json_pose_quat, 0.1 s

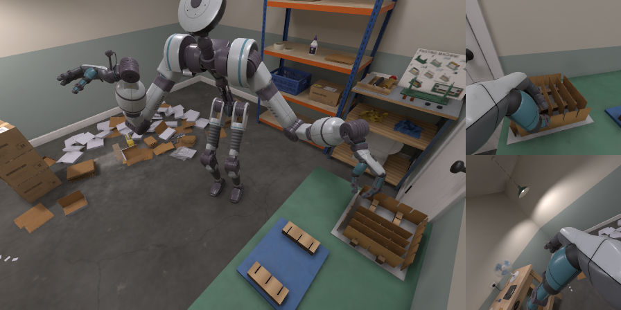R 610 -407 443, 92 -33 -22, -33 -94 7, 119, tips 21 -14 152, 30 130 154, 6 130 155. L 471 829 109, 49 -11 -87, -32 -95 -6, 15, tips 22 -40 153, 30 -76 155, 6 -76 154. Base. Camera 1141 563 793, -68 -29 -67, -37 93 -3
{"right": {"position": [0.610, -0.407, 0.443], "rotation": [0.130, 0.774, -0.108, 0.610], "gripper": 0.119, "thumb": [0.021, -0.014, 0.152], "index": [0.030, 0.130, 0.154], "middle": [0.006, 0.130, 0.155]}, "left": {"position": [0.471, 0.829, 0.109], "rotation": [0.015, 0.952, -0.164, 0.259], "gripper": 0.015, "thumb": [0.022, -0.040, 0.153], "index": [0.030, -0.076, 0.155], "middle": [0.006, -0.076, 0.154]}, "base": [0.000, 0.000, 0.000]}

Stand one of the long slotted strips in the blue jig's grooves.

{"left": {"position": [0.470, 0.829, 0.099], "rotation": [0.017, 0.951, -0.168, 0.259], "gripper": 0.016, "thumb": [0.022, -0.041, 0.152]}}
